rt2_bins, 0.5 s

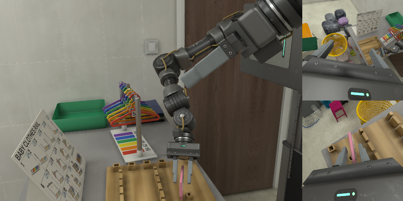R 490 99 942, 29 63 -72, 91 -42 0, 34. L 592 451 1379, 59 -49 -64, -64 -77 0, 110. Base. Camera 784 865 1472, -24 -92 -30, -97 26 -3

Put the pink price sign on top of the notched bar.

0 128 128 129 128 128 128 254 128 128 128 128 128 128 0 128 128 128
